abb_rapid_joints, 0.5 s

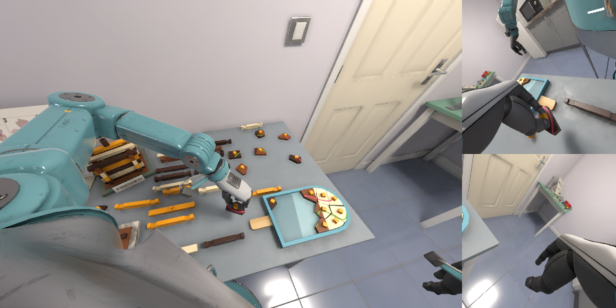R joints 106 71 -124 133 36 -78 109, 420 -340 93, 0 0 -100, 84 -55 0, 18, tips 16 24 125, 15 70 125, 7 44 74. L joints 85 64 -101 136 69 -42 1, 332 142 96, -1 1 -100, -28 96 1, 3, tips 15 -33 124, 16 -58 126, 6 -44 68. Torso joints 296. Base. Head 32 46. Camera 141 42 552, 59 37 -72, 53 -85 0
T_ROB_R: MoveAbsJ [105.8,70.6,-124.1,133.5,35.6,-78.5,109.0], vmax, fine, tool0;
T_ROB_R: g_MoveTo 17.9;
T_ROB_R: Set_thumb [15.7,23.7,124.9];
T_ROB_R: Set_index [15.4,69.6,125.4];
T_ROB_R: Set_middle [6.6,43.6,73.8];
T_ROB_L: MoveAbsJ [85.3,64.2,-101.0,136.3,69.3,-42.5,1.4], vmax, fine, tool0;
T_ROB_L: g_MoveTo 2.9;
T_ROB_L: Set_thumb [15.1,-33.1,124.5];
T_ROB_L: Set_index [16.2,-58.2,126.0];
T_ROB_L: Set_middle [6.3,-43.9,68.4];
Set_torso [295.8];
Set_base [0.0,0.0,0.0];
Set_head [32.0,46.2];

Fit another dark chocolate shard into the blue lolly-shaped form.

T_ROB_R: MoveAbsJ [105.9,70.7,-124.1,133.6,35.7,-78.5,108.9], vmax, fine, tool0;
T_ROB_R: g_MoveTo 17.7;
T_ROB_R: Set_thumb [15.7,23.9,124.9];
T_ROB_R: Set_index [15.4,69.5,125.4];
T_ROB_R: Set_middle [6.6,43.6,74.0];
T_ROB_L: MoveAbsJ [80.6,37.9,-93.3,122.2,48.6,-55.3,39.0], vmax, fine, tool0;
T_ROB_L: g_MoveTo 0.0;
T_ROB_L: Set_thumb [15.2,-37.8,123.2];
T_ROB_L: Set_index [16.3,-53.2,124.6];
T_ROB_L: Set_middle [6.2,-43.9,68.1];
Set_base [0.0,-0.1,0.0];
